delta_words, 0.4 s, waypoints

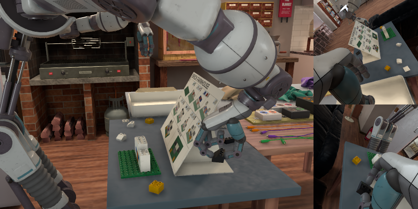R 167 346 712, 0 100 0, -95 0 30, 13, tips 25 34 133, 26 80 136, 9 56 79. L -65 117 1541, 0 100 0, -43 0 90, 46, tips 21 -25 153, 33 -91 155, 9 -91 154. Base. Camera 1224, 0 26 97, 100 2 0

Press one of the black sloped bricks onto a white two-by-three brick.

R left 100 up 17 near 3 ccw 13 tipleft 1 close 13t500512495i502485493m500500500 L right 0 tipaway 0 close 1t500500500m500500500 B500500500
